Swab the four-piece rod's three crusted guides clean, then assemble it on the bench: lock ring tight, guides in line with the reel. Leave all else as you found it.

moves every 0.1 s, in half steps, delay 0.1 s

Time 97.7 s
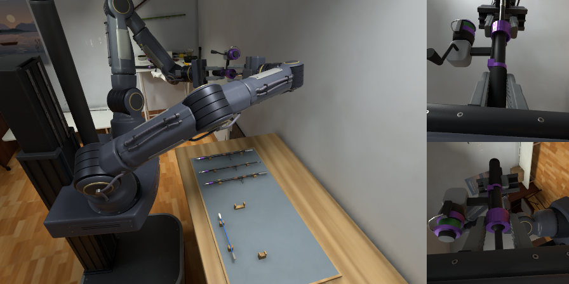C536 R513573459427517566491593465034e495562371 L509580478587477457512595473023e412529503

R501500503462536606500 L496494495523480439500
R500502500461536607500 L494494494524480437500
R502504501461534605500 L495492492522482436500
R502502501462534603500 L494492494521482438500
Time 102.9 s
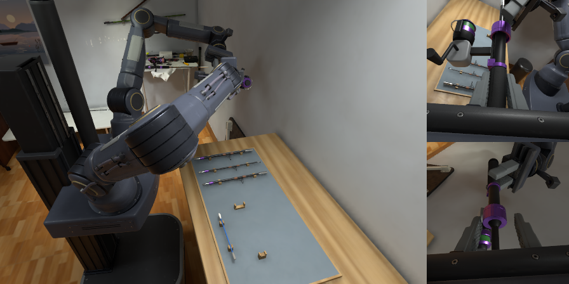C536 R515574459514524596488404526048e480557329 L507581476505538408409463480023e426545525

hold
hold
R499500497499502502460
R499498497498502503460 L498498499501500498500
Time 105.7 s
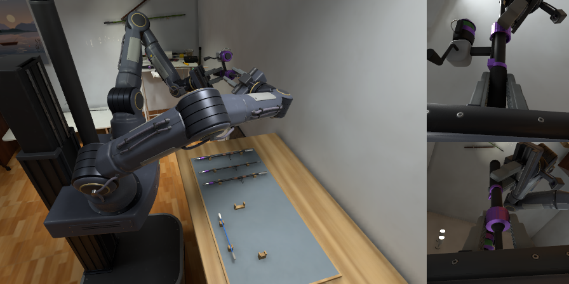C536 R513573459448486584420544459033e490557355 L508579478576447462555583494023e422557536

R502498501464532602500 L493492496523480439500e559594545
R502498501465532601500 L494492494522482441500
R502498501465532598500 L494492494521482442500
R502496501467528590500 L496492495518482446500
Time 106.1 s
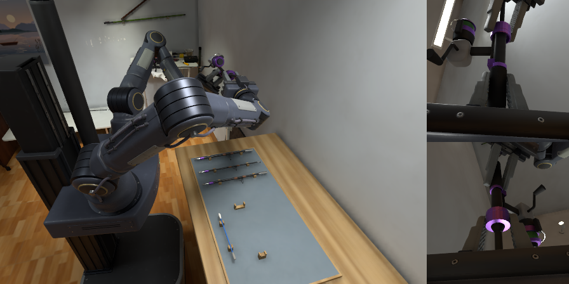C536 R513573460478482596406477474033e482549349 L508579478556427460582557512023e431571542

R502496501472526579500 L496492495517482452500
R502496501475522569500 L495492497516484458500
R501498503479518558500 L496494495515486467500
R499498502481516547500 L498494496512490472500
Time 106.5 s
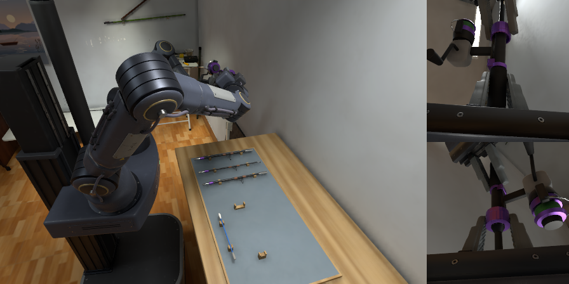C536 R514573460504499600438422502033e467537347 L507578477531416456594520527023e441581543

R499500502486512536500 L498496496510492480500
R497500501490508524500 L498494496508494486500
R497500501
R496500500497502505500
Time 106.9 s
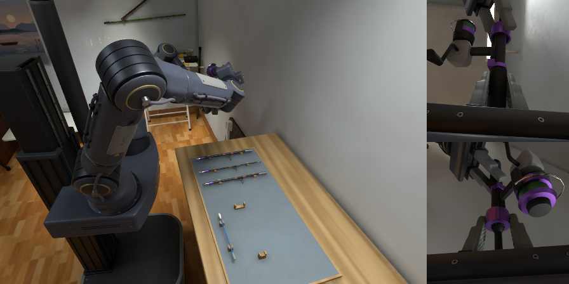C536 R514573460510509599457411512033e463535347 L507578477523415453595508532023e442583543

L498496496
hold
L498498496505498496521
hold
hold
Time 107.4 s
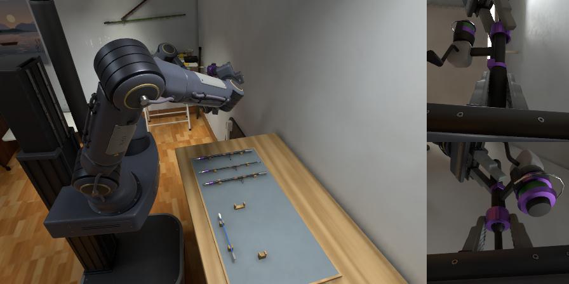C536 R514573460511509599457411513033e463534347 L507578477522415452595507532023e442582543

hold
hold
R497494501
L498498499501500503500
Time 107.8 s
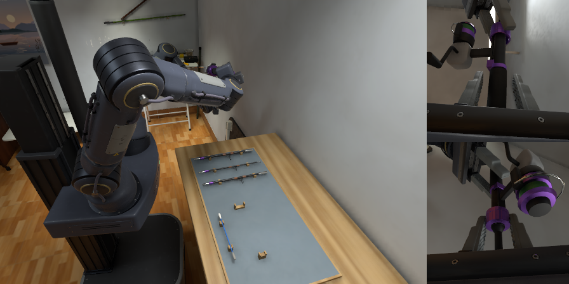C536 R514574460511511599458410514033e462534348 L507577477522415452594506532044e442582543

L498500499498506515500
L498502499493512531500
L500502500485518552500
L502502501477522570500
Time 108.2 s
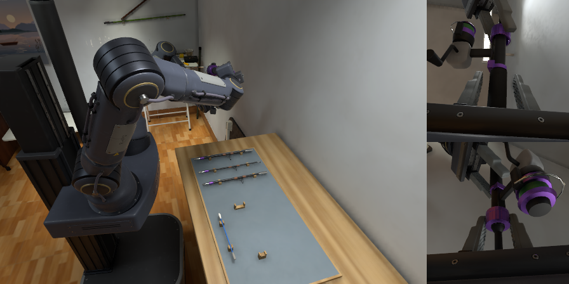C536 R514574461511511599458410514033e462534348 L507578477529417452595516528044e440580543

L503502499473526580500
L501502498472526581500
L501502498471526583500
L502502497470526582500
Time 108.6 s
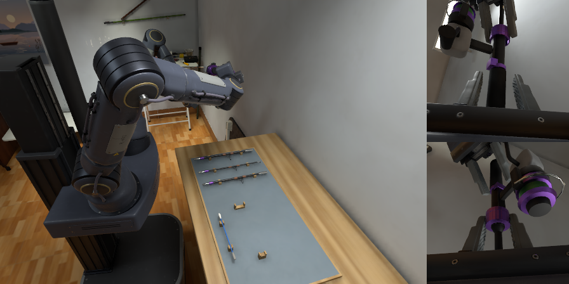C536 R514574461511510599458410514033e463534348 L508578478562434458575566506044e428564540

L502504497471526580500
L500504496473524577500
L499504497475524573500
L499502497473524572500
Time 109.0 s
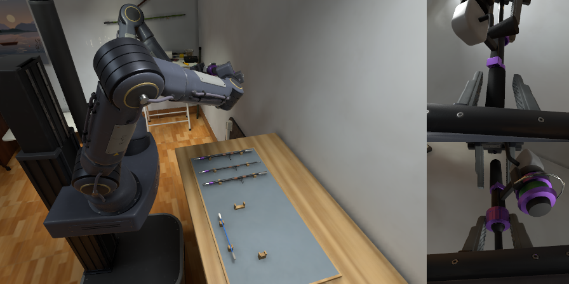C536 R514574461511510599458410514033e463534348 L508580478583468455525594479044e412538518

L499502497473522572500
L498502496473522572500
L496502495472524574500
L495504497472524579500
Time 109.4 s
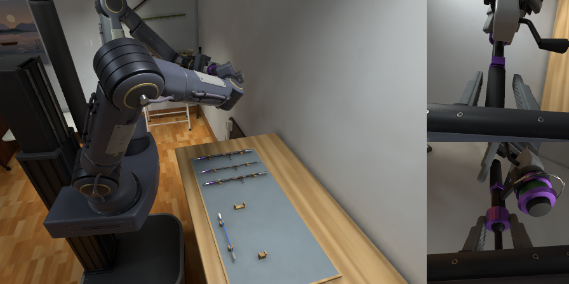C536 R514574460511510599458410514033e463534348 L508581477581507442465585461044e408524488

L495504497471526583500
L493502496470526582500
L492502498472522574500e510536604
L494502499479518558500
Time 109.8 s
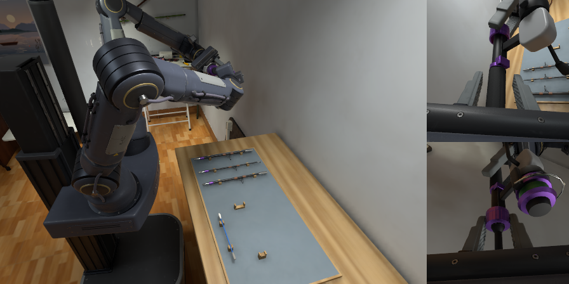C536 R514574460511510599458410514033e463534348 L508581476560531426424549458044e408526495

L493500500487512541460
L495500497495506520460
L498498496499500506460
L498498496
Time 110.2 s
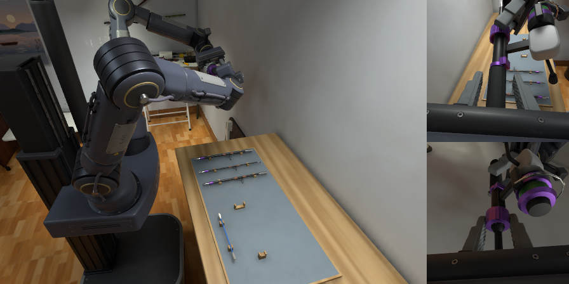C536 R514574461511511599458410514033e463534348 L507582476542539418409519462040e410532509

L497500498500500500467
L497500498
hold
hold
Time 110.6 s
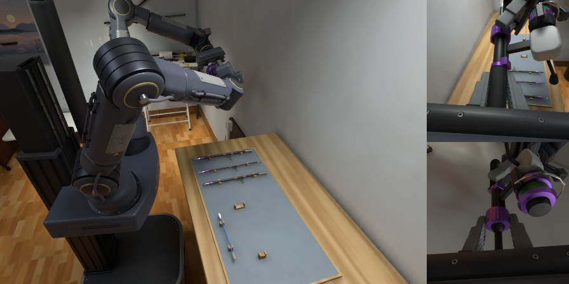C536 R514574460510511599458410514033e463534348 L507582476543538418409518462024e410532509

R499496497502500501517
hold
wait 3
R497500498
R500498488
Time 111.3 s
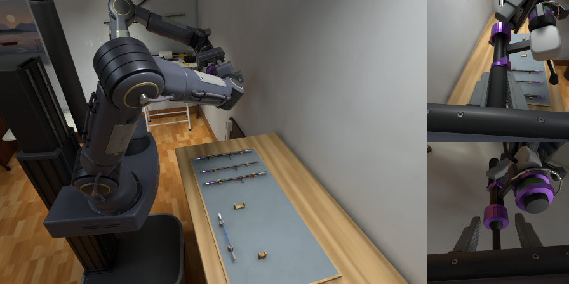C536 R514573460510510599458410514050e463534348 L507582476542539418409519462024e410532509

R510488460
R512482430
R492486404
R463502399498494496500
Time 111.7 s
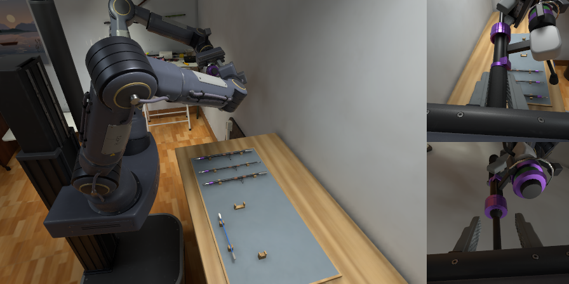C536 R516571451511510599458410514050e456532343 L507582476542539418409519462024e410532509

R434522412497484486500
R424542436497470475478
R440550471494454459500
R459556494492440446500
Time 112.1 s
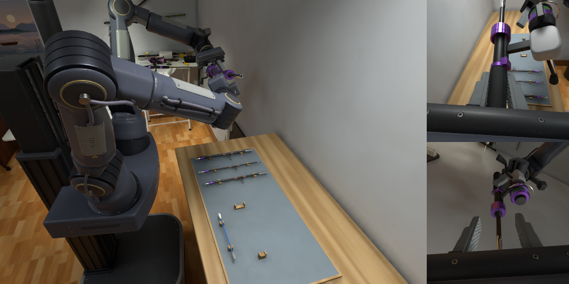C536 R505575436501511599449415510050e448530339 L507582476542539418409519462024e410532509

R469558505493434442500
R470558503493434442500
R470558503491434441500
R474560501490436443500 L497508498500500500500
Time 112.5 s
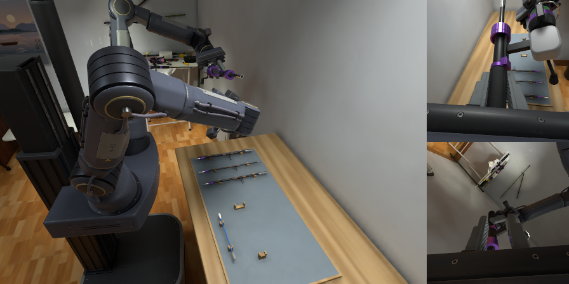C536 R498589435461526588419445480028e466538343 L507582476542539418409519462024e410532509

R475560499490436443500 L500536496503502502500
R478560498492436444500 L501570494509504505500
R479562499493436442500 L502600492513504505500
R483562497493436442500 L503614490517504506500
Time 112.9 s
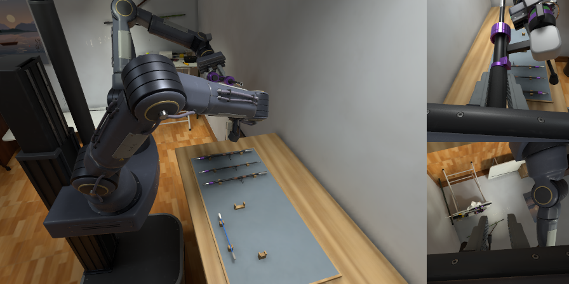C536 R494600435443548567418473449028e473541349 L508590476540542419409518464024e412534513

R484560495491436441500 L503622490517504506500
R488560497491436441500 L503624490518504509500e549550555
R489560498491436441500 L502622492516504508500
R492558498490436443500 L502610492515504507500
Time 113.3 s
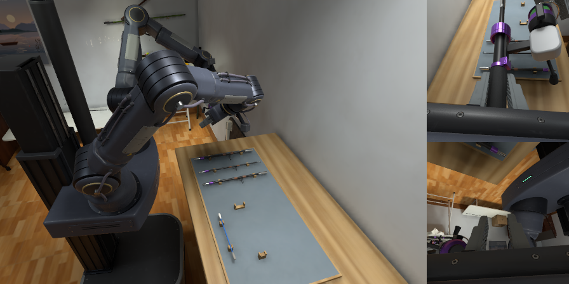C536 R491614435447578533449501414028e476540360 L509618474535556425406518470024e423546527

R495556497491436441500 L501594491513504505500
R497556498493438442500e484488530 L501568494511504504500
R498552499493440445500 L499532497
R497546501493444449500
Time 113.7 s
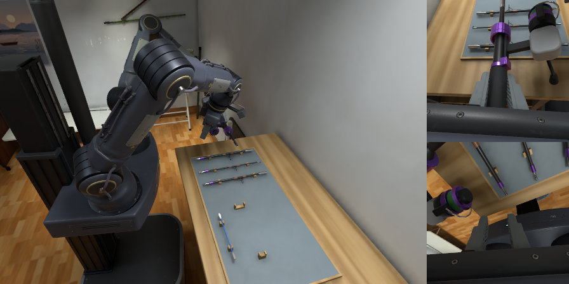C536 R490627435474596508495507400028e472538367 L510636473531563429405518474024e431552530

R497534501493454456500
R499524502495468469500
R500512500498484485500
hold
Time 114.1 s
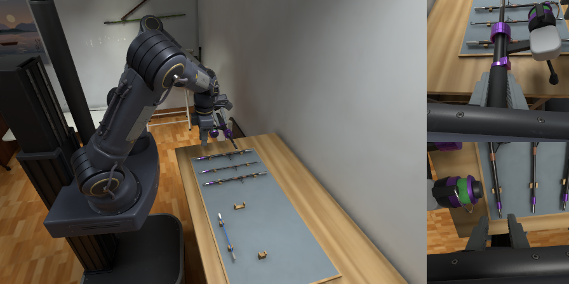C536 R490633436500600500526500403028e469535371 L510636473531564429405518474024e431552530

hold
hold
hold
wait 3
R498526496
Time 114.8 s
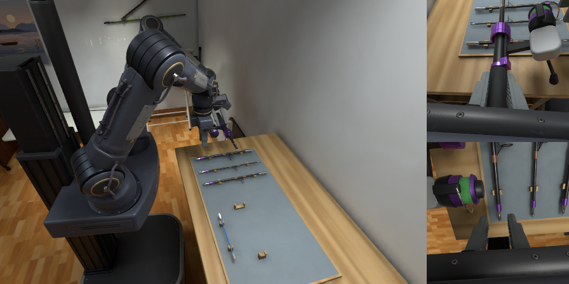C536 R490634436500600500526500404028e469535371 L510636473531564429405518474024e431552530

R498554496
R499572495500498500500
R500570496
R498562496
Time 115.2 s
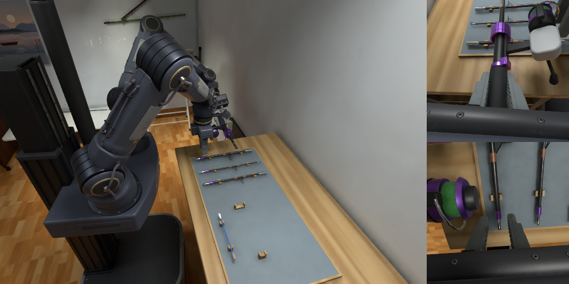C536 R490646435500600500527500404028e474539376 L510636473531564429405518474024e431552530

R497550498
R497528498
hold
hold
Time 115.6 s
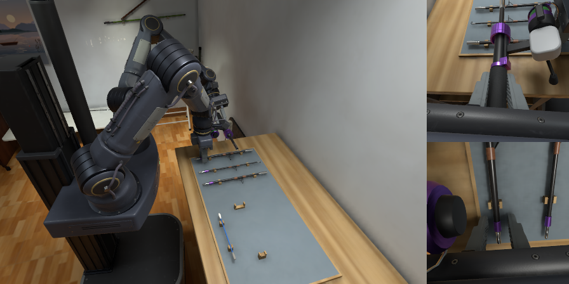C536 R490653435500600500527500404028e476541379 L510636473531564430405518474024e431552530

R499498497500500500472
hold
hold
hold
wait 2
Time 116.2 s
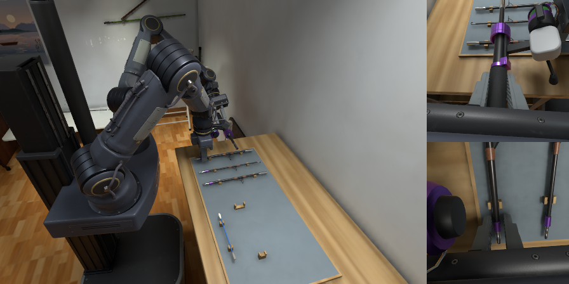C536 R490653435501600500527500404010e476541379 L510636473531564429405518474024e431552530

hold
hold
R499470497
R503444495502506501500
R515446483502528501500e483482466
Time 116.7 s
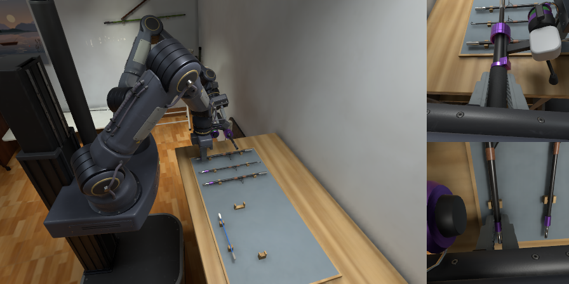C536 R490652435500600500527500404009e475541378 L510636473531564429405517474024e431552530

R527468470499550502500e489488472
R535484465499562502500
R536492463500564500500
R536496463501566498500
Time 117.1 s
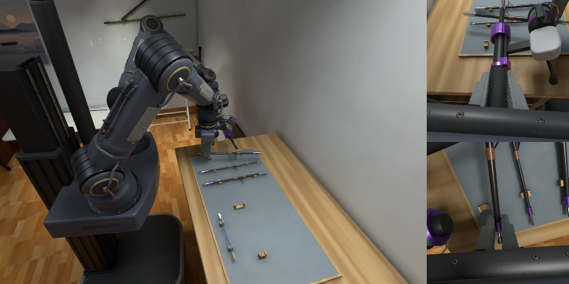C536 R496644430499600500492500400009e472537372 L510636473531564429405518474024e431552530

R537494462501566498500
R536494463500564500500
R537494462500566500500
R537494462498566499500
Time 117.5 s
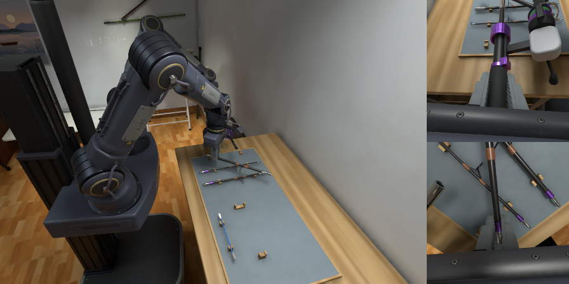C536 R504643422500600501447501415009e470536370 L510636473531564429405518474024e431552530

R539494463497566501500
R546490469494562510500
R555484475489558522500e540530510
R562478481485548533500
